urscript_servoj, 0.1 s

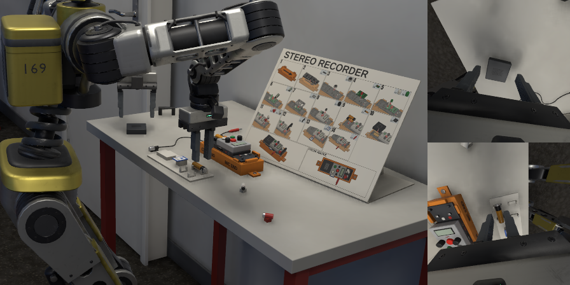R joints 104 12 -121 115 -89 59 -7, 318 -20 50, 0 0 -100, -96 -28 0, 24. L joints 104 101 -124 137 -103 77 -64, 243 344 52, -2 -6 -100, 98 -21 0, 76. Torso joints 391. Base. Camera -181 -1461 615, 32 89 -33, 94 -33 4
servoj([1.8085, 0.2159, -2.1076, 2.0145, -1.5530, 1.0323, -0.1259]) # right
rq_move(200) # right
servoj([1.8191, 1.7542, -2.1706, 2.3871, -1.8025, 1.3384, -1.1174]) # left
rq_move(78) # left
set_torso([0.391])
set_base([0.000, 0.000, 0.0000])

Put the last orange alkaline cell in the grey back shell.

servoj([1.7715, 0.1887, -2.1283, 1.9911, -1.5926, 1.0143, -0.1045]) # right
